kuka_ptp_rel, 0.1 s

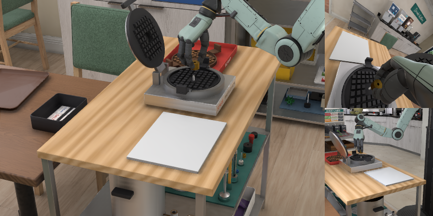R joints 8 22 97 37 -107 -63, 602 55 1000, 0 -1 -100, 34 94 -1, 22, tips 19 35 148, 31 76 150, 8 76 149, -14 51 68. Torso joints 745. Base. Camera -391 1532 1785, 54 -69 -48, -80 -60 -3

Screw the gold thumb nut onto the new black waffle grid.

PTP_REL {A1 -0.10, A2 -0.10, A3 -0.90, A4 -0.01, A5 0.63, A6 -0.74}
GRIP(6.9)
